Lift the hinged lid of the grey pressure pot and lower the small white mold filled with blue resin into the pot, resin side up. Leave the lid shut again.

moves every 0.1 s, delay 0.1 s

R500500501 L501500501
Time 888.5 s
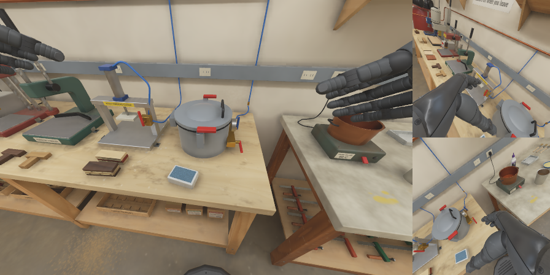C540 R546521299433559545572537559096t515488623i521606624m504606625r487607622l472604602e626522247 L437508310546555570584500446096t515512623i521394624m504394625r487393622l472396602e373517231

L500499502
L498498502500500499500
L494496502501499496500
R501500502 L490494501501498493500
L486492501502498490500
L482491501502497488500
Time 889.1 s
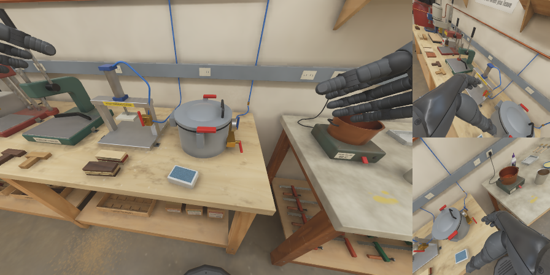C540 R546521299433559545572537559096t515488623i521606624m504606625r487607622l472604602e626522247 L433506310549548572585492447096t515512623i521394624m504394625r487393622l472396602e371521232

L478490502503497485500e489524504
L474489503503497483500e489526506
L472489504503497480500e488531511
L470491505502497478500e489533515
L469493507502498476500e490536518
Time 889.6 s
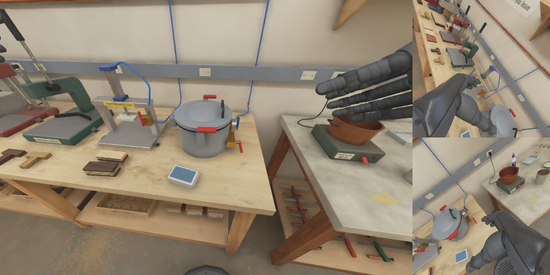C540 R546521299433559545572537559096t515488623i521606624m504606625r487607622l472604602e626523247 L421501311557530576582471450096t515512623i521394624m504394625r487393622l472396602e366534237

L469494509501499475500e492536523
L471496512500500474500e494537529
L474499516499502473500e498536537
L479501520498504473500e502536541
Re499499500 L486501524497505474500e507531547
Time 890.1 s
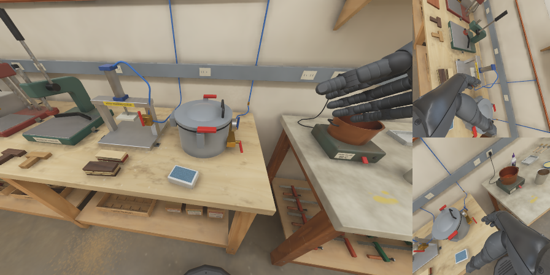C540 R546521299433559545572537559096t515488623i521606624m504606625r487607622l472604602e626523247 L408498317566503575561439449096t515512623i521394624m504394625r487393622l472396602e364552252

L495501528495507475500e512526553
L506498532494509476500e518517557
L516497535493511478500e523510557
L528494538491512482500e530503561
L542494541489514487500e535495560
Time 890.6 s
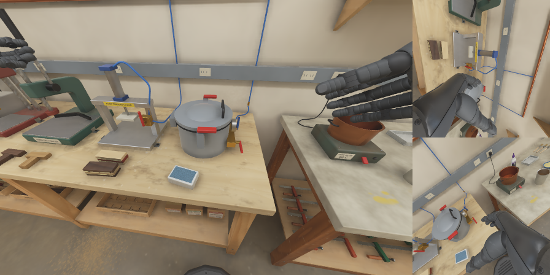C540 R546521299433559545572537559096t515488623i521606624m504606625r487607622l472604602e626522247 L413497333576483563521415451096t515512623i521394624m504394625r487393622l472396602e374560278

L557495546487515492500e542486560
L572501551486515498500
L584509554484513505500
L588519551484511511500
L588528547485509515500e549479534
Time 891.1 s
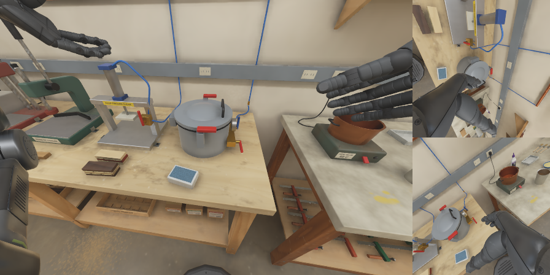C540 R546521299433559545572537559096t515488623i521606624m504606625r487607622l472604602e626522247 L449501356588501547517406471096t515512623i521394624m504394625r487393622l472396602e396550303

R501499499 L584535541487507517500e546481527
L579539534489506519500e543481521
L573542527491504520500e543482518
L567541522494503521500e542483515
L561541518495502522500e543482511
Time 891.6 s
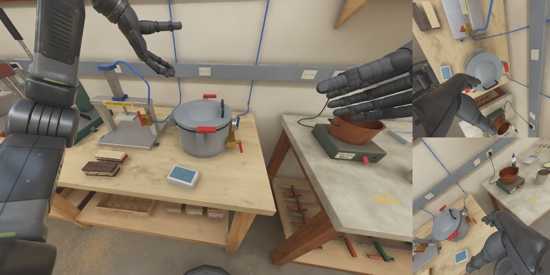C540 R546521299433559545572537559096t515488623i521606624m504606625r487607622l472604602e626522247 L482520370586533538542411483096t515512623i521394624m504394625r487393622l472396602e417542314

L553539515497501523500e542482508
L545535511499500522500e541483506
L537532509500499522500e538484502
L530527508502499520500e536485501
L524522507503498519500e534485499
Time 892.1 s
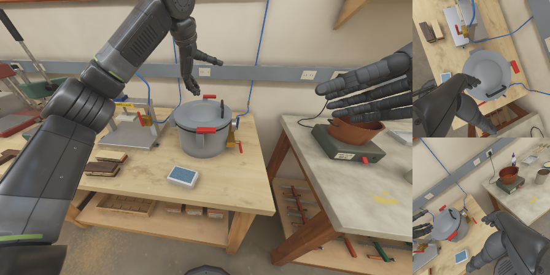C540 R546521299433559545572538559096t515488623i521606624m504606625r487607622l472604602e625522247 L503538376568563536571432485096t515512623i521394624m504394625r487393622l472396602e436533316

L519518506504498518500e531488498
L515515505504498516500e528488497
L511511504504498514500e525491497
L507508504504498512500e520491496
L505505503504498511500
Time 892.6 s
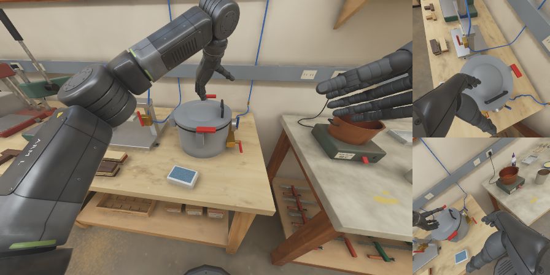C540 R546521299433559545572538559096t515488623i521606624m504606625r487607622l472604602e625522247 L510546379549576543587454483096t515512623i521394624m504394625r487393622l472396602e449528315

L503503503504499509500
L502502501503499507500
L500500501502499504500
L500500500501499502500
L499499500501500501500
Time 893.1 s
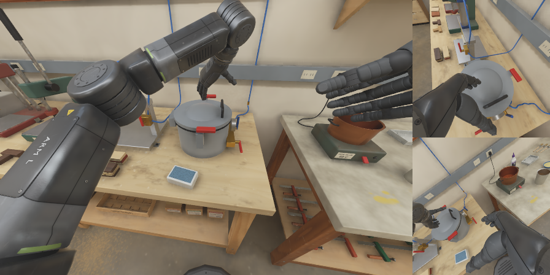C540 R546521299433559545572538559096t515488623i521606624m504606625r487607622l472604602e625522247 L511547381540579547592464483096t515512623i521394624m504394625r487393622l472396602e454527314

hold
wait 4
L498498498
hold
L498498498
hold
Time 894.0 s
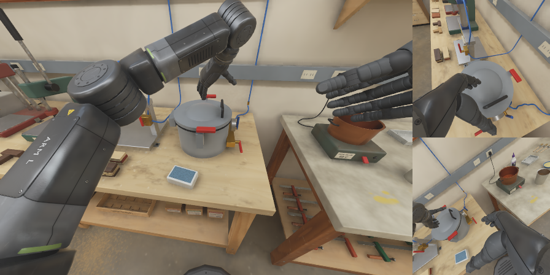C540 R546521299433559545572538559096t515488623i521606624m504606625r487607622l472604602e625522247 L511547380539579547592464483096t515512623i521394624m504394625r487393622l472396602e454527314

hold
L501508502t500497501i500503501m500504500r500504500l500503502
L503517506t500491501i500509501m500509500r500510500l500507504e503506502
L506527510t500488501i500511501m500512500r500512500l500509504
L507530511t500488500i500512500m500512500r500512500l501509504
L508532511t500489500i500511500m500512500r500512500l501508503
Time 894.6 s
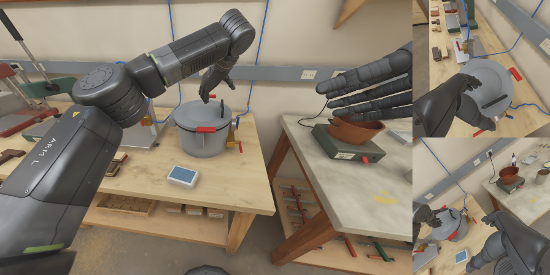C540 R546521299433559545572537559096t515488623i521606624m504606625r487607622l472604602e625522247 L513556384539579547592464483079t515500624i521406626m504406625r488406622l472405607e456531315

L508530511t500488500i500511500m500512500r500512500l500509502
L507527510t500486500i500512500m500512500r500512500l500512502
L506525508t500488500i500511500m500512500r500512500l500514501
L505520507t500489500i500512500m500512500r500512500l500512500
L504516505t500492500i500505500m500505500r500505500l500504500
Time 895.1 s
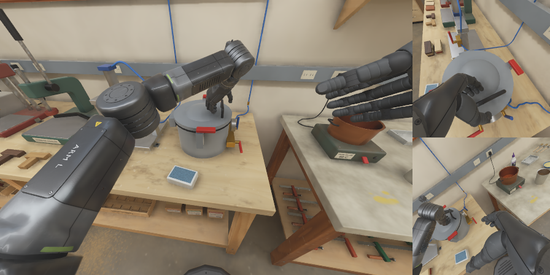C540 R546521299433559545572538559096t515488623i521606624m504606625r487607622l472604602e625522247 L517570389539579547592464483043t515482624i521424626m504424625r488424622l473423610e460539317

L502508503t500498500i500506500m500505500r500505500l500504500
L500503500t500497500i500503500
Lt500497499i500504499
Lt501487497i500507498m500504499r500506500l500507500
Lt502477494i500513497m500507498
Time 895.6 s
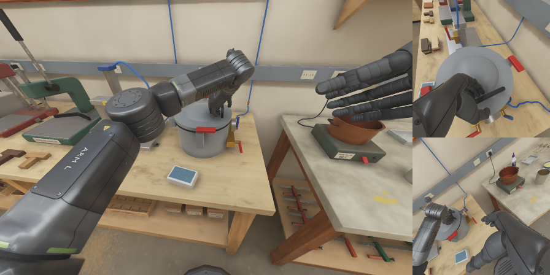C540 R546521299433559545572537559096t515488623i521606624m504606625r487607622l472604602e625522247 L518572390539579547592465483028t515475624i521432625m504430625r488431622l472428610e461540317

Lt503469489i499517495m500510497r500505500
Lt502475490i499514496m500509497r500504500l500504500
L498498499t502480491i499513496m500508498r500505500l500505500
Lt502483492i500514495r500505500
Lt502483493i500516495m500504500r500506498l500504500
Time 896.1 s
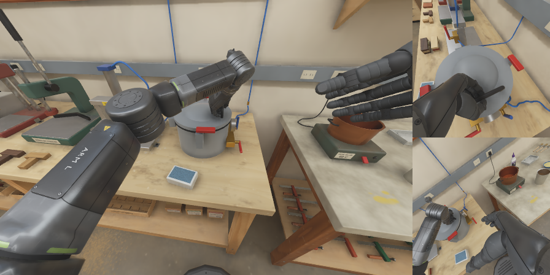C540 R546521299432559545572538559096t515488623i521606624m504606625r487607622l472604602e624522247 L518572389539579547592464483001t516457620i520440623m504442622r488437622l472436610e461540316

Lt502482492i500516495m500503500r500506498l500504500
Lt502481491m500504500l500504500
Lt503479490i500515494l500504500
Lt503478490i500516494m500504500
Ll501503500
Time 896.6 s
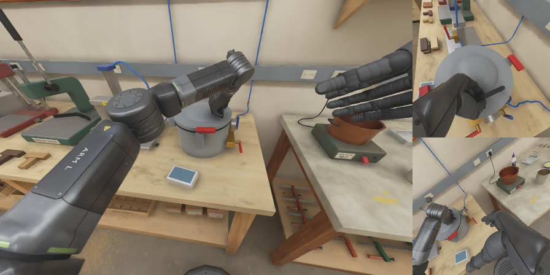C540 R546521299433559545572538559096t515488623i521606624m504606625r487607622l472604602e625522246 L518573389539579547592465483000t516457620i520443624m504448622r488439622l471442610e461540316

L494489499t503477489i500517493
L491479499501499500500t504476488i499518492m500503499l501503499
L486464499502498500500i499519492e497480496
L478447499504498501500t504475487i499519492l501503499e494472495
L469435498505498501500t505474487i502520492m501503499r500504499e487468493
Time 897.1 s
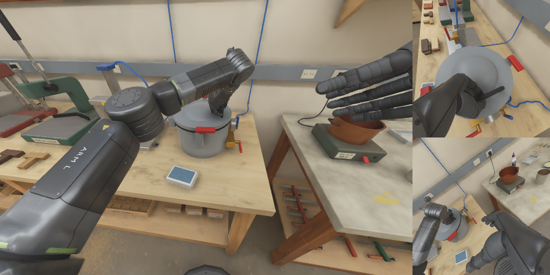C540 R546521299432559545572538559096t515488623i521606624m504606625r487607622l472604602e624522245 L516567389539579547592465483000t515457621i520443625m504450622r488441621l471444609e459535314

L464440500504498501500e486471493
L459444501504498501500
L455447502504498501500i496520492m500503499r500502499l501501500
L452451503504499502500
L448455503504499502500
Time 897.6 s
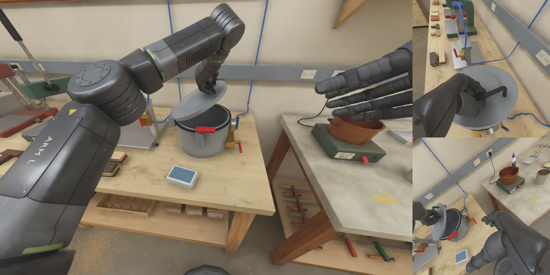C540 R546521299433559545572537559096t515488623i521606624m504606625r487607622l472604602e624522247 L502544390536578552593468483000t516456621i524446625m505451622r488444620l473446609e450524313

L445460502504499502500t504474486m500504498
L442464502505499501500
L439469502505499501500e459489492
L438474502504499501500i496518491m500504499e459491491
L437480501504499502500e458495490
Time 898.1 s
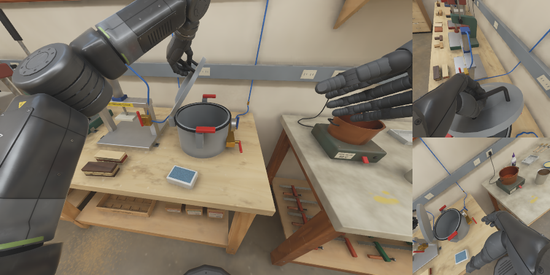C540 R546521299433559545572538559096t515488623i521606624m504606625r487607622l472604602e625522246 L475529392533576556594471483000t516454621i523447625m504451622r488445620l473447609e433520310

L437485501504499502500e458500490
L438490501504499502500e458504490
L442494500504499501500t505476487i497519491e460507490
L451496500504499501500e467506490
L462497499
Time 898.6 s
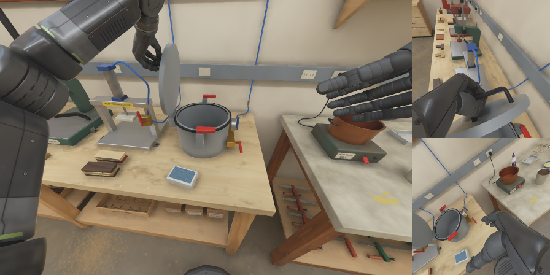C540 R546521299432559545572538559096t515488623i521606624m504606625r487607622l472604602e625522246 L452527394531574560595474483000t515453621i521446625m504452623r488445620l473447609e415522306

L474496498502499501500t503488495i500511496m500502499
Lt501500500i502501500m500501500
Lt501501500i501500500m500499500r500499500l500499500
Lt501500499i501499499m500498500r500498500l500498500
Lt500499499i501499499m500496500r500497500l500497500
